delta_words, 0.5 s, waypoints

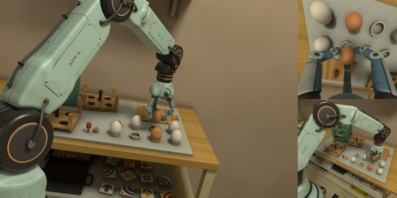R 103 411 929, 0 100 1, -97 0 26, 37, tips 0 -27 146, 23 13 146, -23 13 146. Base. Camera 488, 6 35 94, 98 -18 0

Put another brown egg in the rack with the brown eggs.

R left 50 up 58 near 14 ccw 1 close 15t500507497i490494496m510495496 B500500500
